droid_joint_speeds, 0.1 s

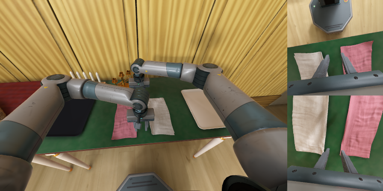R joints 80 15 -91 81 -99 85 -113, 655 -26 67, 0 0 -100, 2 100 0, 45. L joints 79 14 -96 122 76 -88 107, 413 -19 65, 0 0 -100, 2 100 0, 46. Torso joints 676. Base. Camera 136 -9 641, 68 -6 -73, -9 -100 0

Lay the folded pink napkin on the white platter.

[-0.02, -0.17, -0.01, -0.09, -0.01, 0.00, 0.18, 0.65, -0.03, 0.24, -0.02, 0.14, -0.03, 0.03, -0.10, 0.64, 0.001, 0.000, 0.000, 0.00]
